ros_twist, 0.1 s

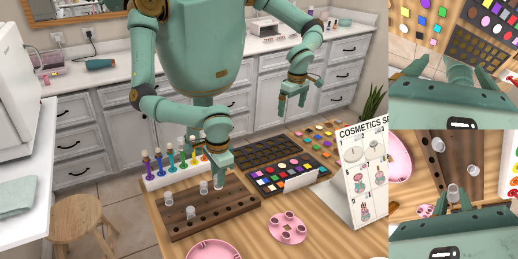R 469 -277 123, 1 0 -100, -98 19 -1, 27. L 377 162 171, -1 0 -100, 0 -100 0, 110. Base. Camera 951 -650 713, -71 44 -55, 56 83 -6

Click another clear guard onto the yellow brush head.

right_twist: {linear: {x: -0.146, y: 0.026, z: 0.130}, angular: {x: 0.00, y: 0.00, z: 0.00}}
right_gripper: {position: 0.000}
left_twist: {linear: {x: 0.000, y: 0.000, z: 0.000}, angular: {x: 0.00, y: 0.00, z: 0.00}}
left_gripper: {position: 0.110}
cmd_vel: {linear: {x: 0.000, y: 0.000}, angular: {z: 0.00}}
